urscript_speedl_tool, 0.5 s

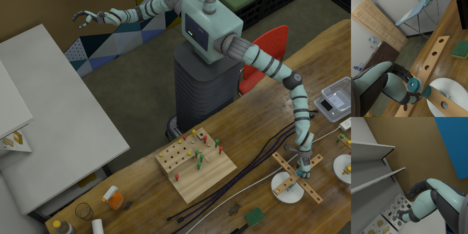R -549 1228 1284, -81 22 -55, -59 -15 80, 42, tips 13 12 104, 18 67 105, 3 67 105. L 574 1562 579, 0 100 1, -29 -1 96, 36, tips 12 -15 104, 18 -64 105, 3 -64 105. Base. Camera 1809, -2 87 50, 100 3 0

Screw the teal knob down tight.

speedl(in_tool([0.000, -0.001, 0.002, 0.00, 0.00, 0.00]), a=5) # right
rq_move(121) # right
set_thumb([0.000, 0.000, 0.000]) # right
set_index([0.000, 0.000, 0.000]) # right
set_middle([0.000, 0.000, 0.000]) # right
speedl(in_tool([0.002, -0.005, 0.001, 0.00, 0.02, -1.95]), a=5) # left
rq_move(132) # left
set_thumb([0.000, 0.000, 0.000]) # left
set_index([0.000, 0.000, 0.000]) # left
set_middle([0.000, 0.000, 0.000]) # left
set_base([0.000, 0.000, 0.000])
